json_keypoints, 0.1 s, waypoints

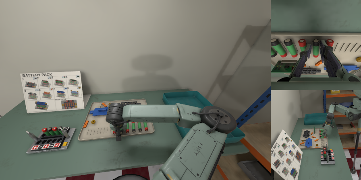R 580 38 28, 31 0 -95, 1 100 0, 28. Base. Camera 243 -11 561, 81 -10 -58, -12 -99 0
{"arm": {"points": [542.7, 39.0, 142.3, 579.8, 14.7, 28.4, 580.3, 62.2, 28.3]}, "base": [0.0, 0.0, 0.000]}

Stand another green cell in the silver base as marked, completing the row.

{"arm": {"points": [542.8, 39.1, 143.2, 580.1, 28.6, 29.2, 580.3, 48.6, 29.1]}, "base": [-0.6, 0.2, 0.000]}
